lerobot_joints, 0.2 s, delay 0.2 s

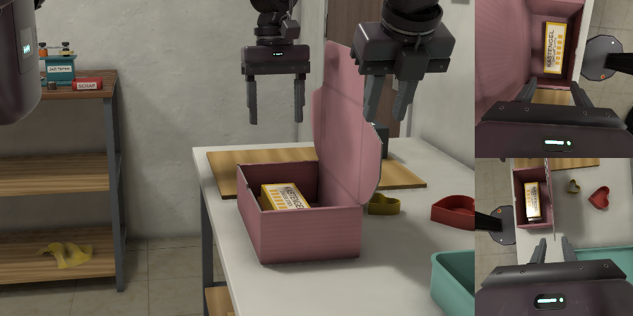R joints 113 31 -115 57 -77 46 -151, 622 -207 248, 0 42 -91, 100 1 0, 30. L joints 115 20 -113 88 -68 26 -110, 528 48 184, 1 -13 -99, -100 -1 0, 69. Torso joints 742. Base. Camera 322 -965 429, 13 95 -30, 99 -14 -1
{"right_j1.pos": 113.2, "right_j2.pos": 30.8, "right_j3.pos": -115.5, "right_j4.pos": 57.3, "right_j5.pos": -77.0, "right_j6.pos": 46.0, "right_j7.pos": -151.0, "right_grip.pos": 27, "left_j1.pos": 114.6, "left_j2.pos": 19.8, "left_j3.pos": -113.4, "left_j4.pos": 87.8, "left_j5.pos": -68.3, "left_j6.pos": 25.9, "left_j7.pos": -109.9, "left_grip.pos": 62, "t1.pos": 741.5, "forward.pos": 0.0, "left.pos": 0.0, "turn_left.pos": 0.0}

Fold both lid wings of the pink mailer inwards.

{"right_j1.pos": 113.1, "right_j2.pos": 30.8, "right_j3.pos": -115.6, "right_j4.pos": 57.1, "right_j5.pos": -77.0, "right_j6.pos": 46.1, "right_j7.pos": -151.1, "right_grip.pos": 27, "left_j1.pos": 118.0, "left_j2.pos": 37.7, "left_j3.pos": -112.7, "left_j4.pos": 91.1, "left_j5.pos": -67.4, "left_j6.pos": 32.8, "left_j7.pos": -121.2, "left_grip.pos": 62, "t1.pos": 742.0, "forward.pos": -0.1, "left.pos": 0.0, "turn_left.pos": 0.0}
